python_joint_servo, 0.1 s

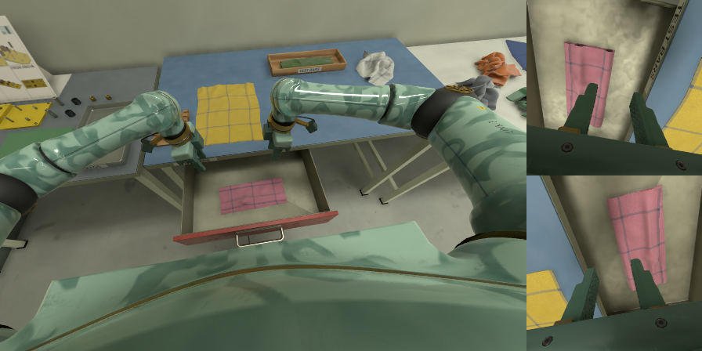R joints 75 31 -88 99 102 -92 4, 451 -94 923, 0 14 -99, -100 -1 -1, 39. L joints 65 37 -74 101 102 -102 0, 449 141 922, -1 -14 -99, 100 -3 -1, 39. Torso joints 382. Base. Camera 115 -10 1399, 47 -7 -88, -15 -99 0
right.servo_j([1.306, 0.540, -1.528, 1.720, 1.779, -1.612, 0.078])
right.gripper.move(0.039)
left.servo_j([1.128, 0.648, -1.295, 1.765, 1.782, -1.774, 0.004])
left.gripper.move(0.039)
torso.move(0.382)
base.move(0.000, 0.000, 0.000)

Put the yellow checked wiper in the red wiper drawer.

right.servo_j([1.336, 0.454, -1.500, 1.544, 1.828, -1.631, -0.011])
left.servo_j([1.170, 0.613, -1.265, 1.610, 1.834, -1.795, -0.127])
